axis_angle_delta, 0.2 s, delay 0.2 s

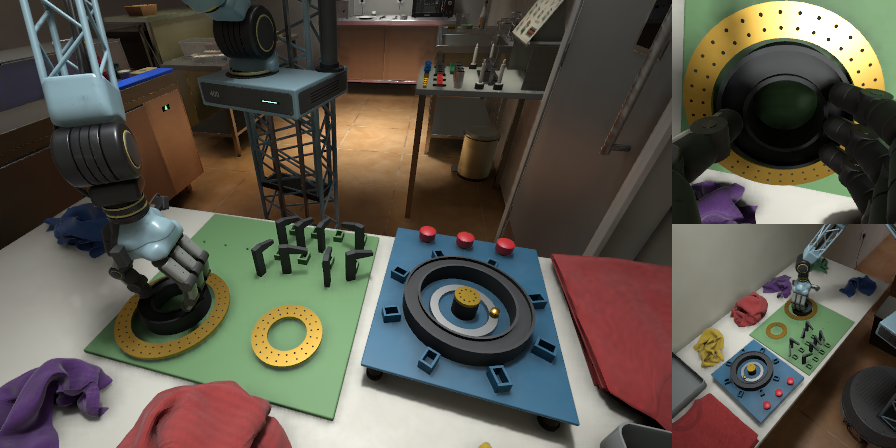R 671 248 69, -1 0 -100, -44 90 0, 71, tips 0 -48 176, 30 46 178, 0 46 178, -30 46 178. Camera 889 744 533, -70 -39 -60, -47 88 -3

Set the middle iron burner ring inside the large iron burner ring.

position: 0.0 0.0 -0.5; gripper: 7.1; thumb: 0.0 0.0 0.0; index: 0.0 0.0 0.0; middle: 0.0 0.0 0.0; ring: 0.0 0.0 0.0
